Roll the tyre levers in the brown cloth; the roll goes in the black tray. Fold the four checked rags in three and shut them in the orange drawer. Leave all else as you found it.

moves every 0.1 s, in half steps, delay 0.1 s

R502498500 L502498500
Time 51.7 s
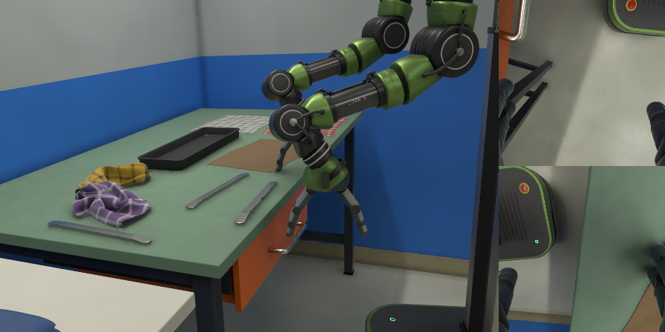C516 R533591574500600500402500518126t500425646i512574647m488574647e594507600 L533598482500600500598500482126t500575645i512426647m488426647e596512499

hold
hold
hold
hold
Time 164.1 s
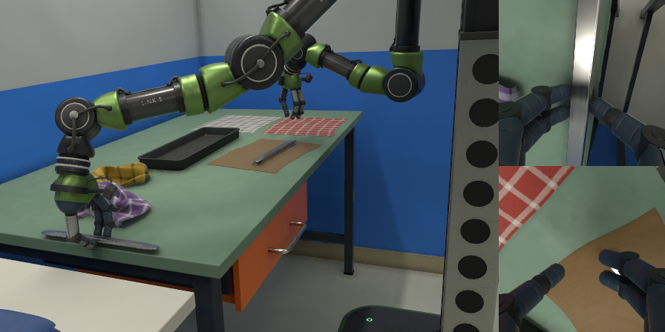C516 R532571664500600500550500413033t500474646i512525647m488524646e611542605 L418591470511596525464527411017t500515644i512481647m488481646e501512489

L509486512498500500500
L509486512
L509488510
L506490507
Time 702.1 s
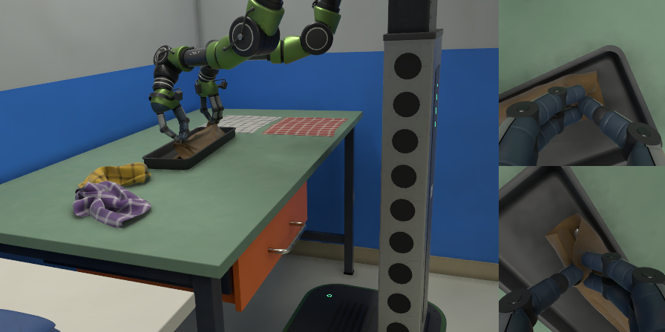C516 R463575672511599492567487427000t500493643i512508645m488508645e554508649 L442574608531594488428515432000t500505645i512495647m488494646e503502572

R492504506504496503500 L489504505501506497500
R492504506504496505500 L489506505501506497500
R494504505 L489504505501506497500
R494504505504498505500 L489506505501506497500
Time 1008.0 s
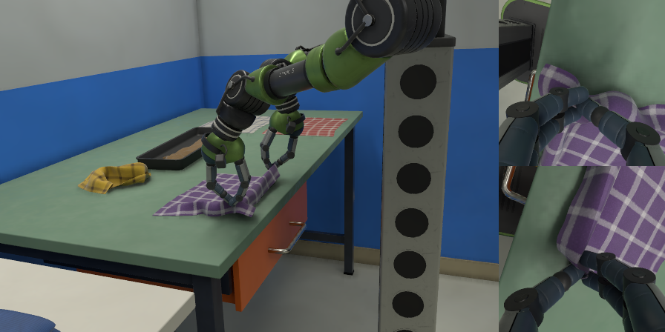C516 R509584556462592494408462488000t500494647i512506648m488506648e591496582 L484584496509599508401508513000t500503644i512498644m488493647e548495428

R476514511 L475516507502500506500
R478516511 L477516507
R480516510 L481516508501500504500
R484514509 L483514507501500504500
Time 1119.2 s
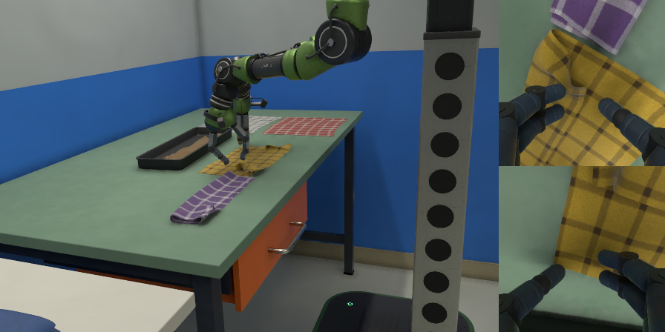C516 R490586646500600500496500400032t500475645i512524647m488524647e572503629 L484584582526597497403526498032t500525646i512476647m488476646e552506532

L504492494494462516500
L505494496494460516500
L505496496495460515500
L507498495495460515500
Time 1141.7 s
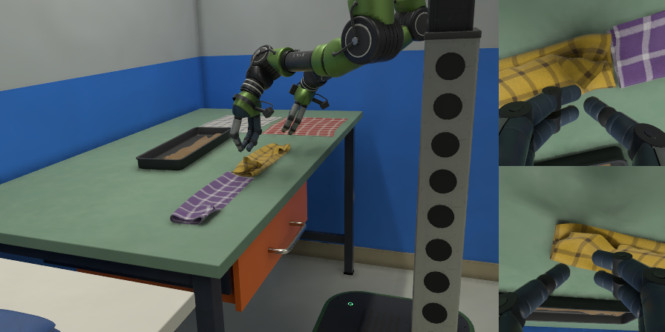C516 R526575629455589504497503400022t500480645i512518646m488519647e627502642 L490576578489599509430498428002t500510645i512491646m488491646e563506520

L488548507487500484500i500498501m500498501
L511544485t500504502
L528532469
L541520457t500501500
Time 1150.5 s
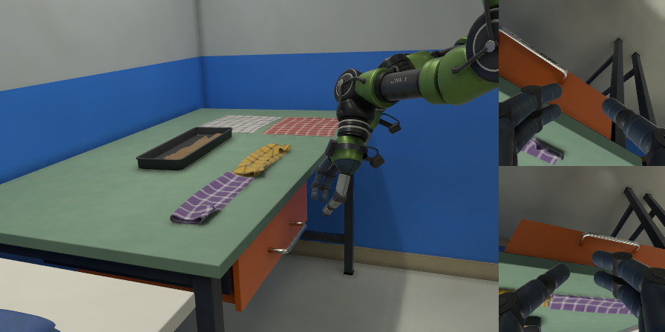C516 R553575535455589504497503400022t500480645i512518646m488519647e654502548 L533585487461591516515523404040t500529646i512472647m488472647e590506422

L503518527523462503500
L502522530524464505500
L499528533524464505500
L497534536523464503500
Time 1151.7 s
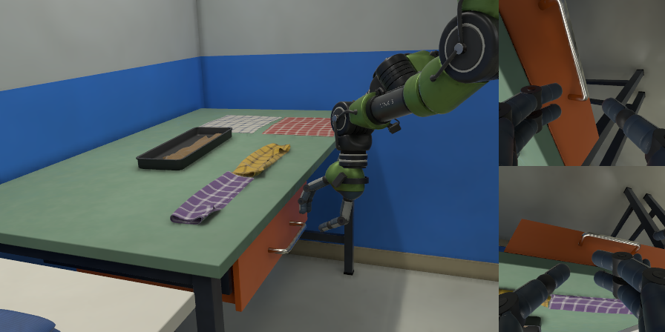C516 R553575535455589504497503400022t500480645i512518646m488519647e654502548 L530601504444580522559557443040t500529646i512472647m488472647e585507432

L494538537529470501500
L493534531525474503500
L496528526522478502500
L497520519517484499500
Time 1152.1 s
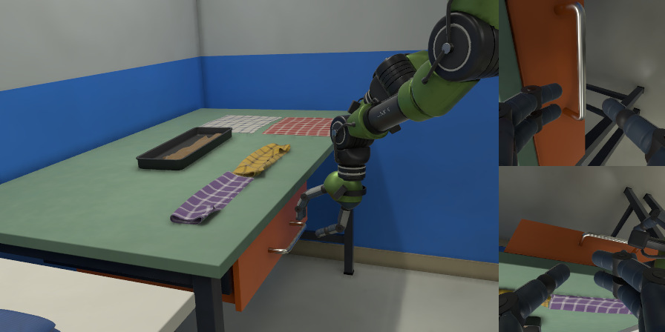C516 R553575535455589504497503400022t500480645i512518646m488519647e654502548 L529607510439576524567565463040t500529646i512472647m488472647e583507437

L501512513513490499500
L500506506
hold
hold
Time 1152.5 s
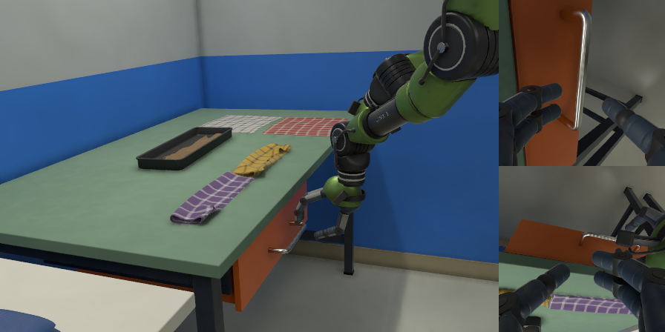C516 R553575535455589504497503400022t500480645i512518646m488519647e654502548 L529609512438574526569567472040t500529646i512472647m488472647e581506439

hold
R501498502502498499500t500495500i500506500m500505500 L500500500t500495500i500504500m500504500
R500496504504496498500t500490500i500511500m500510500 L498502501t500497499i500502499m500502499
R496494512505490496500i500509500 L494506502t500492498i500506499m500506499
R495490519508484492500 L492508501t500498500i500501500m500501500
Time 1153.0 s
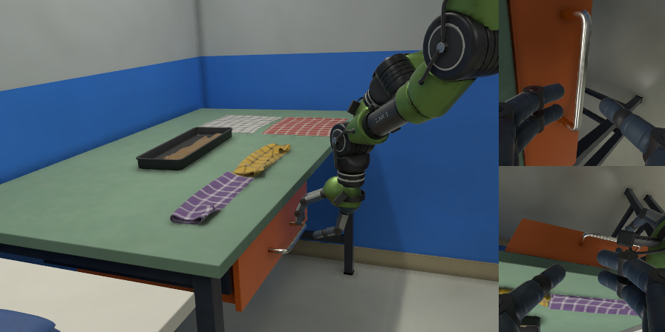C516 R553575536456590504499504400038t500472645i512527646m488527647e654502548 L528609512438574526569567472032t500525645i512475646m488475646e581506440

R493486529512478488500i500502500 L490512502t500494499i500504500m500504500
R490484534514474488500 L486516504t500501501i500500501m500500501
R490482539515470485500 L484518504t500497500i500503500m500503500
R489482541515468485500 L483520507t500503501i500499500m500499500
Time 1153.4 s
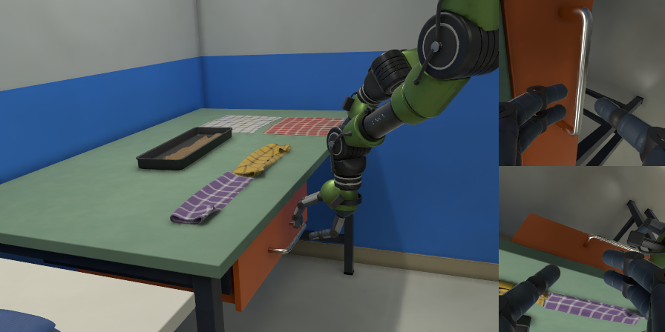C516 R552573540461592504511510401042t500470645i512529646m488529647e655502546 L526612513438574526569567472027t500522645i512477646m488477646e580506442

R489480541517466484500 L484520504
R489482541515466485500 L483520505m500499500
R487480542515466483500 L484520504
R487480542515466483500 L483520507
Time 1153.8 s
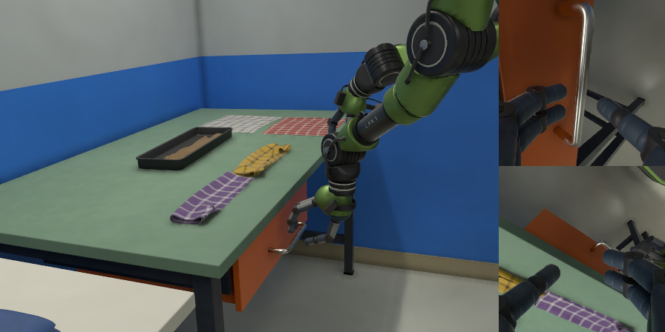C516 R550571547468595505531516406042t500470645i512529646m488529647e656502541 L523615514438574526569567472030t500524645i512477646m488477646e577505446

R487480542513466484500 L485520506
R489482541513468484500 L483518505
R491484536510472487500 L486516504
R493486531509476490500 L488512503
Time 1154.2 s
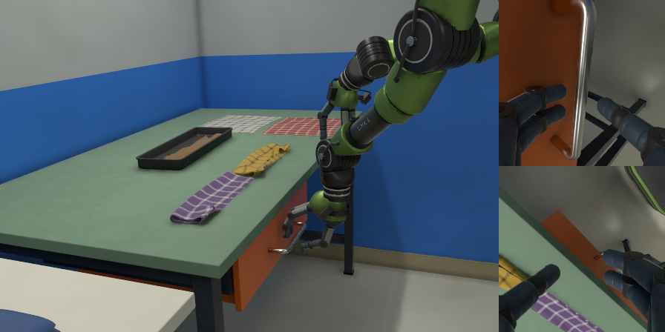C516 R548567555477597507551518416042t500470645i512529646m488529647e654502536 L520619515438574526568567472030t500524646i512477646m488477646e573504453

R496488521506482493500 L492510501
R497492514504486494500
R499494507 L498504501
L500500500
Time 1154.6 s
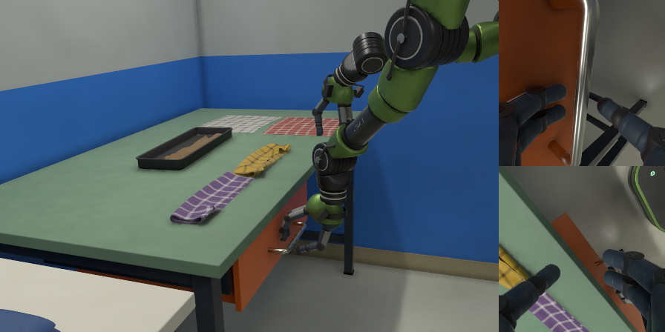C516 R547566558480598508559518421042t500470645i512529646m488529647e654502534 L519620515438574526569567472030t500524646i512477646m488477646e571503456

hold
hold
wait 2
Lt500495500i500504500m500504500
hold
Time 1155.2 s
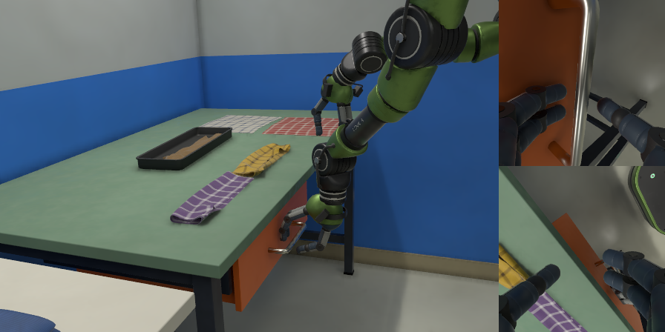C516 R547566558481598508560518422042t500470645i512529646m488529647e653503534 L519620515438574526569567472030t500524646i512477646m488477646e571503456

Lt500495500i500504500m500504500
Lt500495500i500504500m500504500
Lt500495500i500504500m500504500
Lt500495500i500504500m500504500
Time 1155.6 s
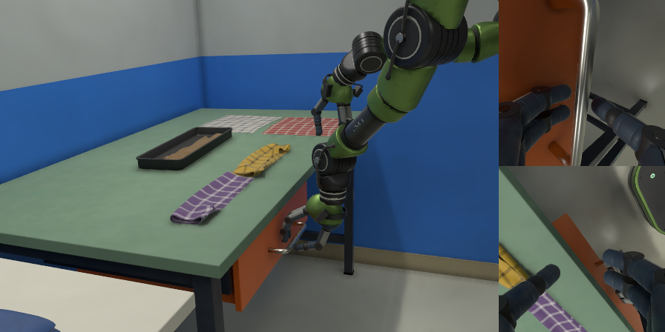C516 R547566558481598508560518422042t500470645i512529646m488529647e653503534 L519620516438574526569567472018t500517646i512482646m488482646e571503456

Lt500495500i500504500m500504500
Lt500495500i500504500m500504500
Lt500495500i500504500m500504500
Lt500495500i500504500m500504500
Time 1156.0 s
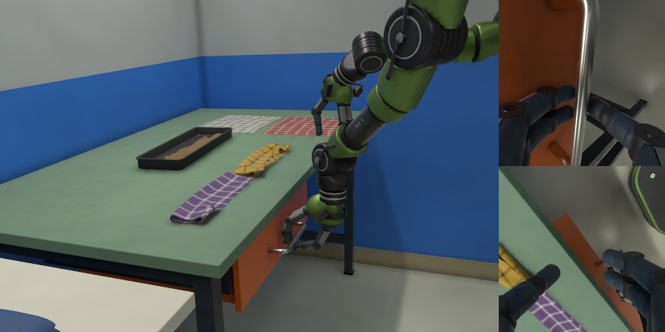C516 R547566558481598508560518422042t500470645i512529646m488529647e653503534 L519620515438574526569567472007t500511646i512487646m488487646e571503456

Lt500495500i500504500m500504500
Li500504500m500505500
Li500504500m500505500
Li500505500m500505500
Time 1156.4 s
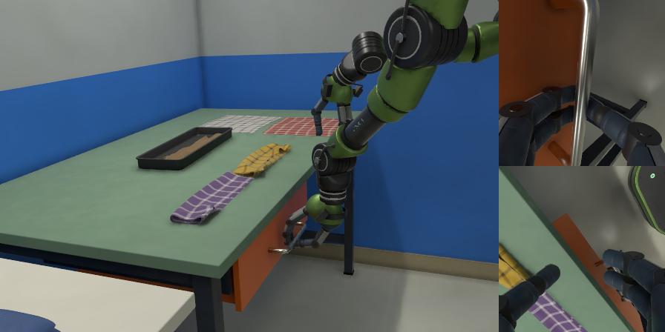C516 R547566558481598508560518422042t500470645i512529646m488529647e653503534 L519620515438574526569567472000t500506646i512492646m488493647e571503456

Li500499500m500500499
Lt500489495i500506497m500506497
Lt500480488i500513493m500513493
Lt500475483i500519490m500519490
Lt500477485i500517491
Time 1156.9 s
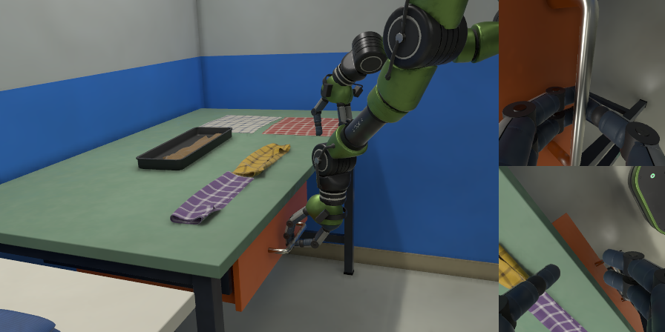C516 R547566558481598508560518422042t500470645i512529646m488529647e653503534 L519621515438574526569567472000t500503645i512495645m488495646e571503457

hold
hold
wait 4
L506494498
L509494496
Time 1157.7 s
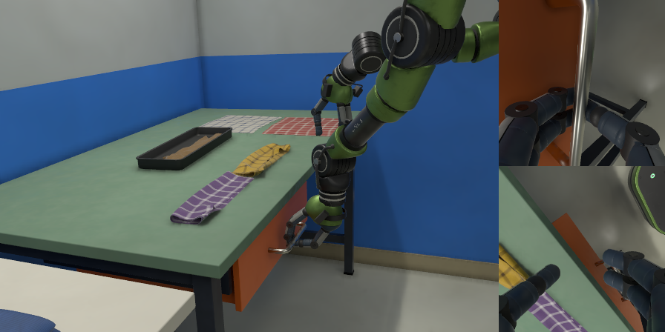C516 R547566558481598508560518422042t500470645i512529646m488529647e653502534 L519621516438574525569567472000t500502643i512496645m488497645e570503457

L515494494
L518494492
L518494492
L518494492
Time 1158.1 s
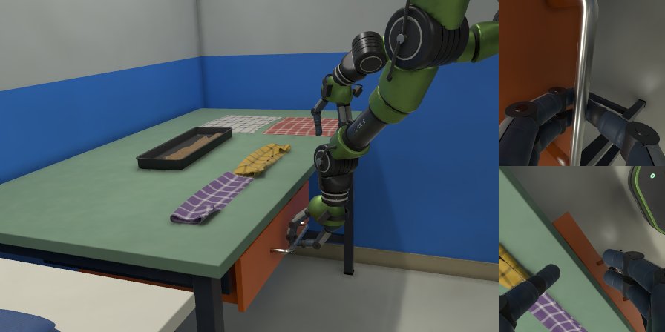C516 R547566558481598508560518422042t500470645i512529646m488529647e653502534 L520621515438574526569567472000t500502643i512496645m488497645e571503456

L517494493
L518494492
L518494492
L518494492
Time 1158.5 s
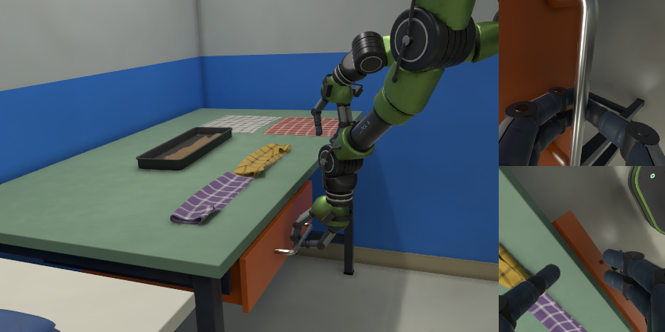C516 R547566558481598508560518422042t500470645i512529646m488529647e653502534 L523621514438574525569567472000t500502643i512496645m488497645e573504454

L518494492
L517494493
L515494494
hold
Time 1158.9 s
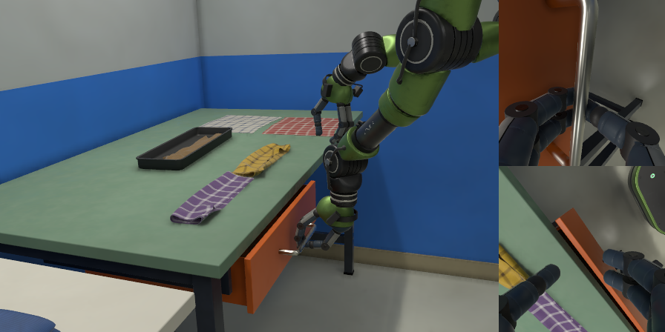C516 R547566558481598508560518422042t500470645i512529646m488529647e653502534 L525621513438574526569567472000t500502643i512496645m488497645e575504452

hold
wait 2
L507494497
L513494495
L524494490
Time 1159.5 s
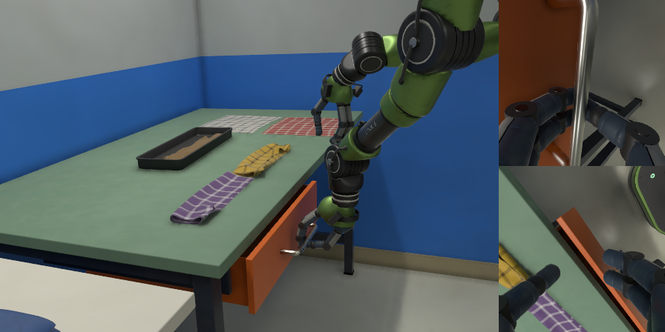C516 R547566558481598508560518422042t500470645i512529646m488529647e653503534 L525621513438574526569567472000t500502643i512496645m488497645e575505451

L533494486
L544494482
L554494478
L561494475
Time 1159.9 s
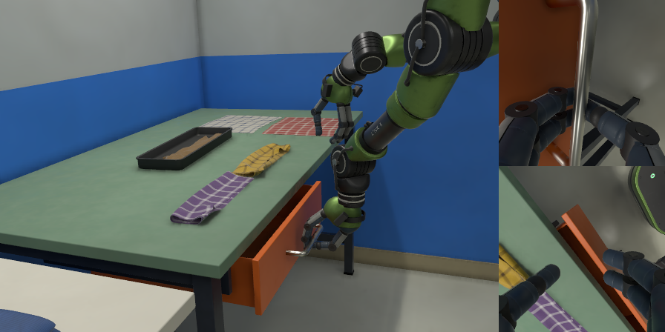C516 R547566558481598508560518422042t500470645i512529646m488529647e653502534 L529621511438574525569567472000t500502643i512496645m488497645e577505448

L565494473
L565494473
L565494473
L565494473
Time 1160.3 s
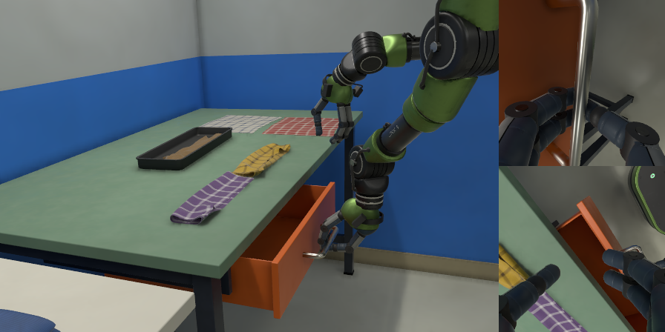C516 R547566558481598508560518422042t500470645i512529646m488529647e653503534 L539621507438574525569567472000t500502643i512496645m488497645e582506441

L565494473
L565494473
L561494475
L555494477500500500500
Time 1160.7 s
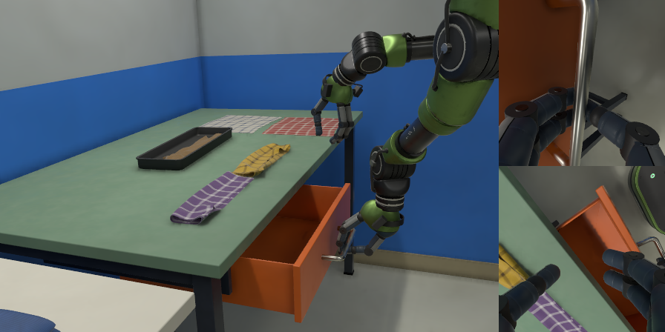C516 R547566558481598508560518422042t500470645i512529646m488529647e653503534 L549621503438574525569567472000t500502643i512496645m488497645e584507434

L546494481
L535494485
L526494489
hold
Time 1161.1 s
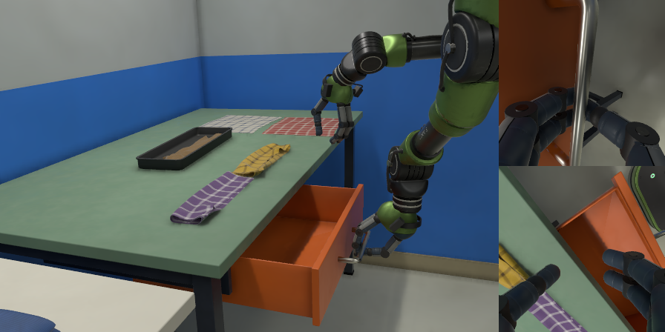C516 R547566558481598508560518422042t500470645i512529646m488529647e653503534 L556621500438574525568567472000t500502643i512496645m488497645e584507430

hold
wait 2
L506494500
L508494499
L512494497
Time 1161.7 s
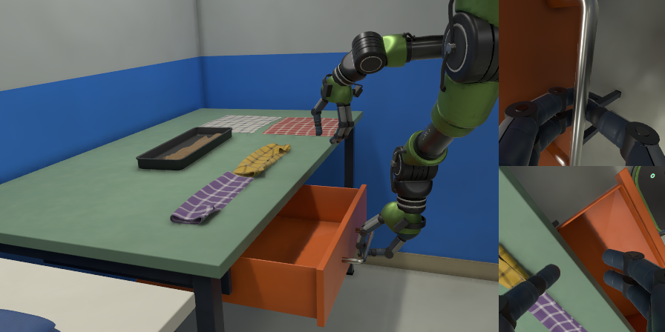C516 R547566558481598508560518422042t500470645i512529646m488529647e653503534 L558621499438574525569567472000t500502643i512496645m488497645e584507430

L515494494
L517494493
L517494493
L517494493
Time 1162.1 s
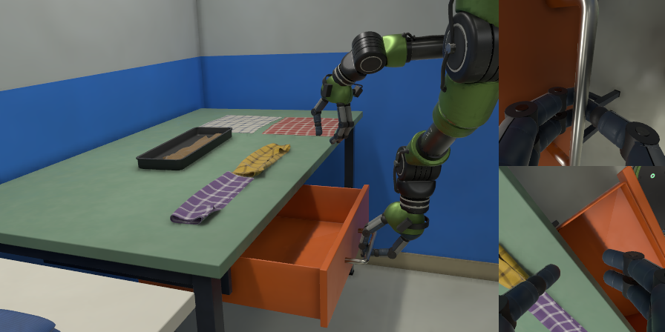C516 R547566558481598508560518422042t500470645i512529646m488529647e653503534 L559621499438574525569567472000t500502643i512496645m488497645e584506429

L518494492
L518494492
L518494492
L518494492
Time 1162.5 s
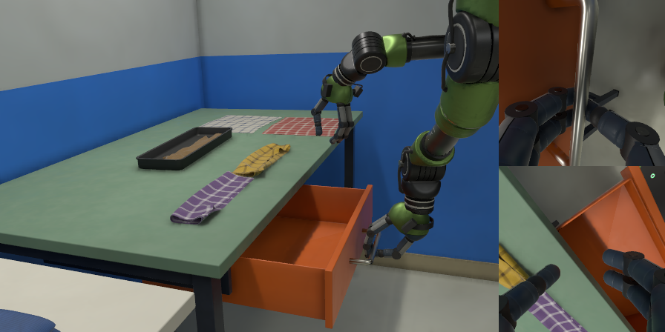C516 R547566558481598508560518422042t500470645i512529646m488529647e653503534 L562621498438574525569567472000t500502643i512496645m488497645e584506428

L519494494
L519494494
L518494492
L518494492
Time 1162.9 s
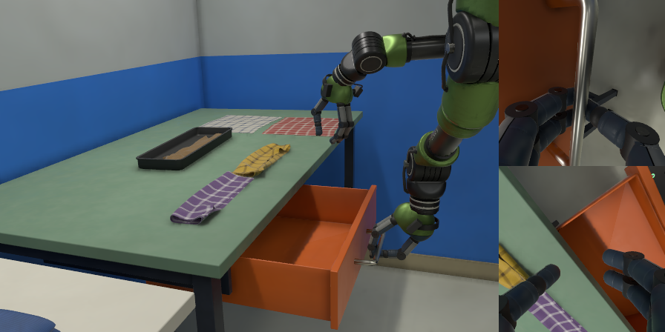C516 R547566558481598508560518422042t500470645i512529646m488529647e653503534 L564621497438574525569567472000t500502643i512496645m488497645e584506427

L517494493
L519494494
L518494492
L518494492
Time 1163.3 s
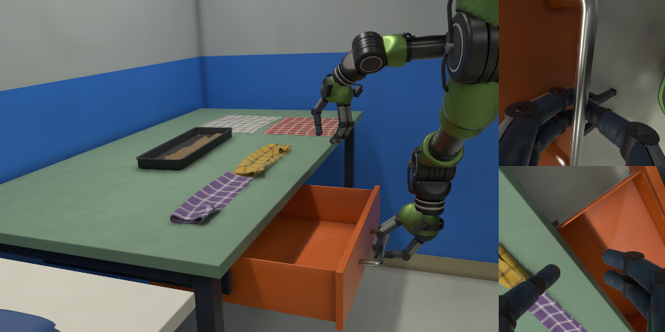C516 R547566558481598508560518422042t500470645i512529646m488529647e653503534 L566621496438574525569567472000t500502643i512496645m488497645e583506427

L518494492
L517494493
L518494492
L518494492
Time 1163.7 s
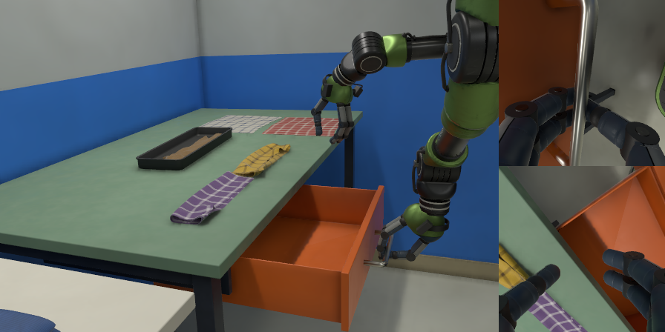C516 R547566558481598508560518422042t500470645i512529646m488529647e653503534 L569621495438574525569567472000t500502643i512496645m488497645e583506426

L518494492
L518494492
L519494494
L519494494
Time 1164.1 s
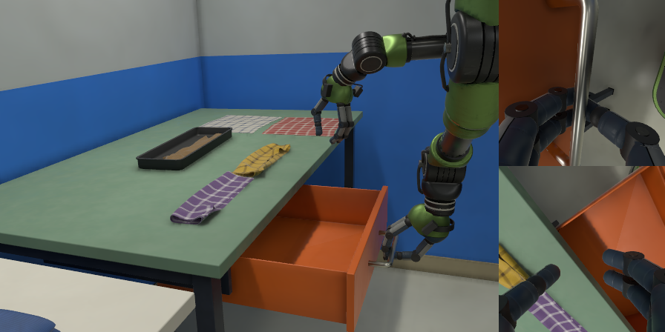C516 R547566558481598508560518422042t500470645i512529646m488529647e653503534 L571621494438574525569567472000t500502643i512496645m488497645e582506426

L517494493
L517494493
L517494493
L519494494
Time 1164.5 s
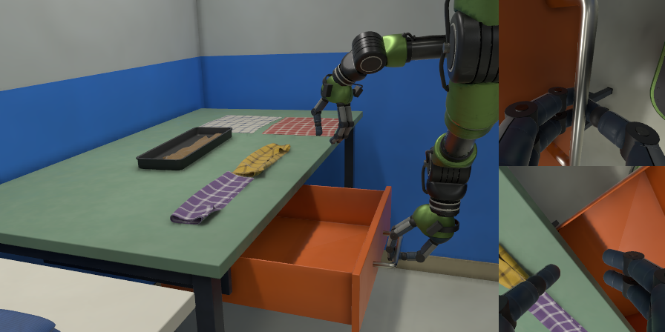C516 R547566558481598508560518422042t500470645i512529646m488529647e653503534 L573621493438574525569567472000t500502643i512496645m488497645e582506425

L519494494
L518494492
L518494492
L518494492
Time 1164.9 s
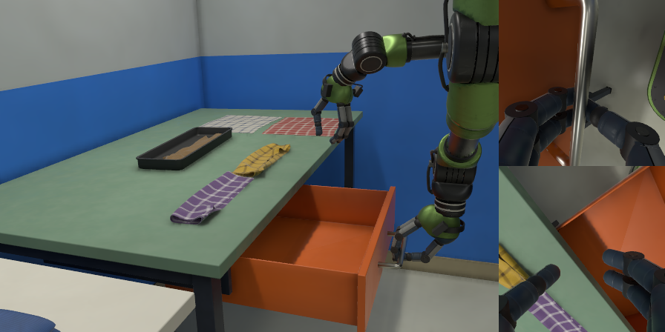C516 R547566558481598508560518422042t500470645i512529646m488529647e653503534 L576621492438574525569567472000t500502643i512496645m488497645e582506425

L519494494
L519494494
L518494492
L518494492
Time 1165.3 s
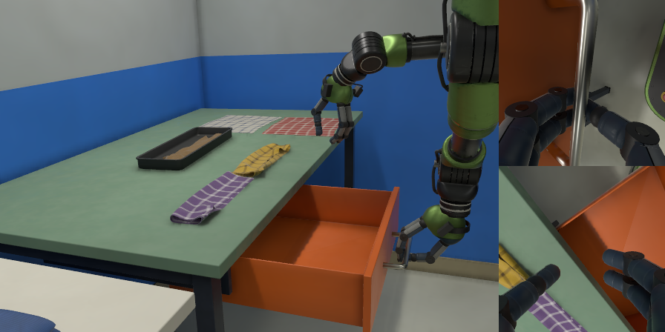C516 R547566558481598508560518422042t500470645i512529646m488529647e653503534 L578621491438574525569567472000t500502643i512496645m488497645e581506425

L517494493
L517494495
L517494495
L519494494
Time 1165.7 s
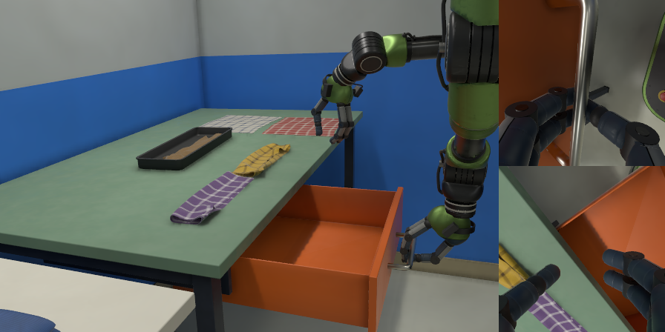C516 R547566558481598508560518422042t500470645i512529646m488529647e653503534 L580621490438574525569567472000t500502643i512496645m488497645e581506425

L518494492
L518494492
L518494492
L519494494
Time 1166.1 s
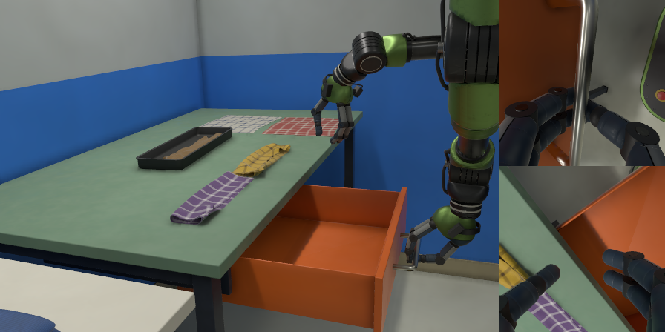C516 R547566558481598508560518422042t500470645i512529646m488529647e653503534 L582621489438574525569567472000t500502643i512496645m488497645e580506425

L519494494
L519494494
L518494492
L517494493
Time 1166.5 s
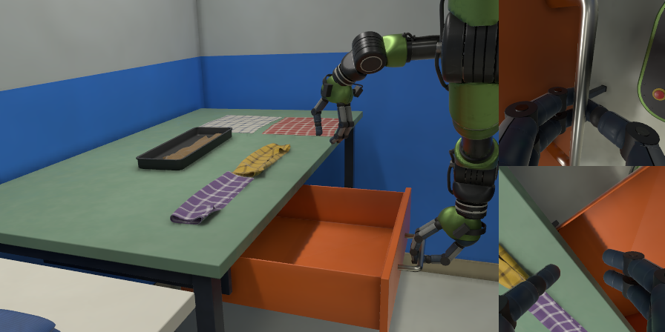C516 R547566558481598508560518422042t500470645i512529646m488529647e653503534 L585621488438574525569567472000t500502643i512496645m488497645e580506426

L517494495
L517494495
L519494494
L518494492
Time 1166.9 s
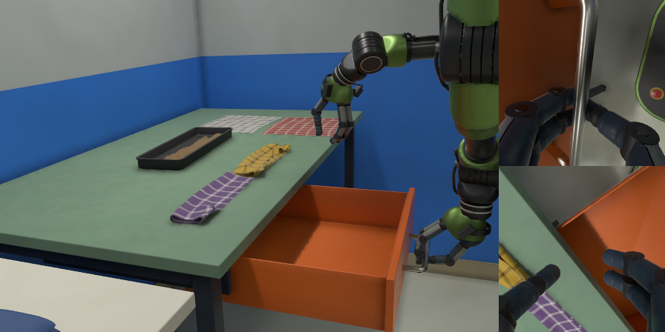C516 R547566558481598508560518422042t500470645i512529646m488529647e653503534 L587621487438574525569567472000t500502643i512496645m488497645e580506426

L518494492
L519494494
L517494495
L516494496
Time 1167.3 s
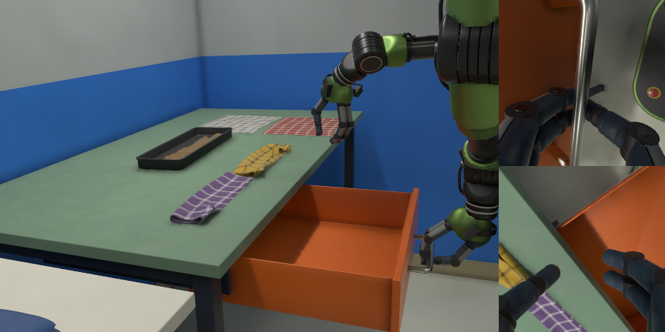C516 R547566558481598508560518422042t500470645i512529646m488529647e653503534 L589621486438574525569567472000t500502643i512496645m488497645e579506426

hold
hold
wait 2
L502500499
hold
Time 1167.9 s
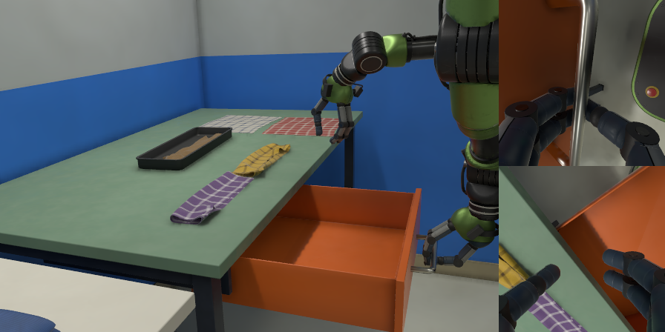C516 R547566558481598508560518422042t500470645i512529646m488529647e653503534 L590621486438574525569567472000t500502643i512496645m488497645e579506427

hold
hold
L502500499
Lt500480487
Lt500479487
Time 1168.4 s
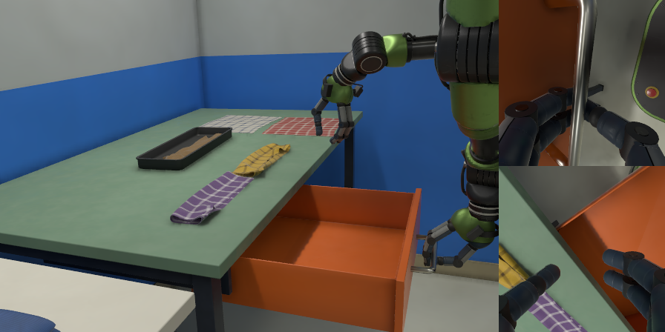C516 R547566558481598508560518422042t500470645i512529646m488529647e653503534 L590622486438574525569567472000t500501643i512497644m488497645e580506427

Lt500480487m500515492
Li500514492
Lt500493495i500506497m500506497
Lt500506501i500496501m500497501
Lt500515502i500487502m500488502
Lt500522502i500481502m500481502
Lt500522501i500480501m500479501
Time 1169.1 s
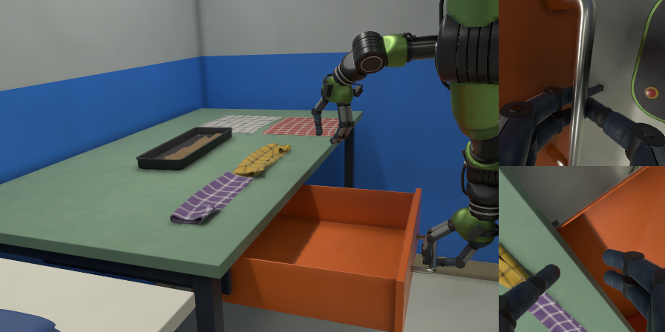C516 R547566558481598508560518422042t500470645i512529646m488529647e653503534 L591621486438574525569567472003t500510644i512489646m488490646e580506427

Lm500486500
Lt500506500i500494500
hold
hold
hold
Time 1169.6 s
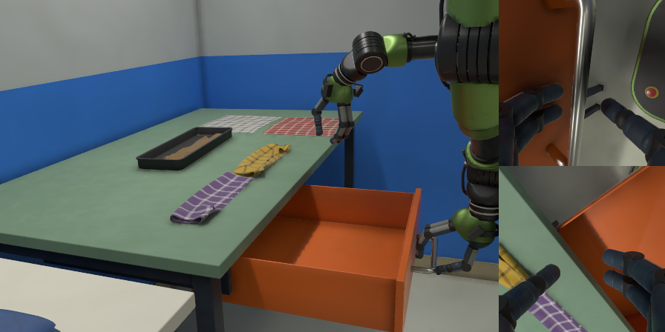C516 R547566558481598508560518422042t500470645i512529646m488529647e653503534 L591621486438574525569567472037t500528645i512474646m488474647e580506427

Lm500501500
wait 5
Rt500504500i500496500m500496500 L506488498i500501500m500501500
L511474495t500494499i500505499m500505499
Rt500504500m500496500 L518456490t500499500i500502500m500502500
Ri500497500m500497500 L519442488t500492499i500506499m500506499
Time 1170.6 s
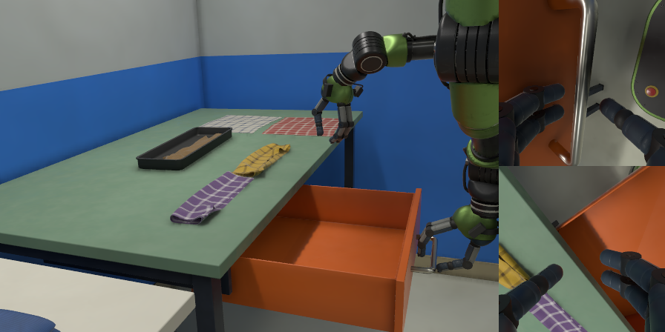C516 R547566558481598508560518422036t500473645i512526646m488526647e653503534 L591619486438574525569567472032t500525645i512476646m488476646e579506426

Ri500499500m500499500 L514420488499502503500t500501501i500499501m500499501
Rt500504499i500497499m500496499 L507400491497504503500
Rt500500501i500501500m500501500 L496384495494506502500
Ri500501500m500501500 L487382499491508504500i500499500
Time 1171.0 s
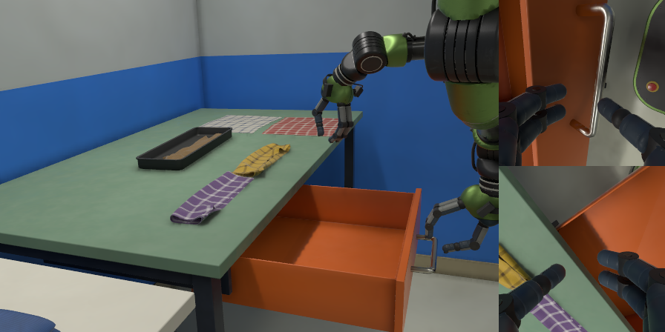C516 R547566558481598508560518422030t500476645i512523646m488523646e653503534 L594604484438574526568567469032t500525645i512476647m488476647e571504418

L470406502484516502500m500499500
L456436503477524503500
L446464505473528503500
L442478507472530501500
